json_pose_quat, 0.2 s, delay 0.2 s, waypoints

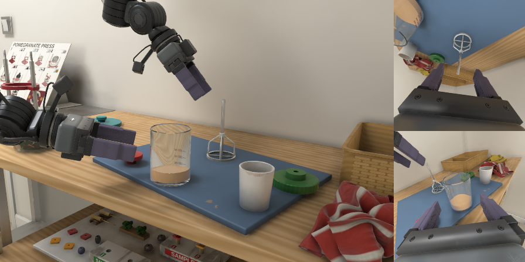R 231 70 88, 60 76 -24, 78 -62 0, 94. L 221 290 170, 56 29 -78, -47 88 -1, 70. Base. Camera 724 -308 275, -63 74 -25, 75 66 3
{"right": {"position": [0.231, 0.070, 0.088], "rotation": [0.268, -0.708, -0.343, -0.556], "gripper": 0.094}, "left": {"position": [0.221, 0.290, 0.170], "rotation": [0.325, -0.231, 0.914, 0.078], "gripper": 0.070}, "base": [0.000, 0.000, 0.000]}

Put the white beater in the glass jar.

{"right": {"position": [0.232, 0.070, 0.088], "rotation": [0.273, -0.711, -0.339, -0.553]}, "left": {"position": [0.255, 0.310, 0.148], "rotation": [0.323, -0.233, 0.914, 0.076], "gripper": 0.032}}
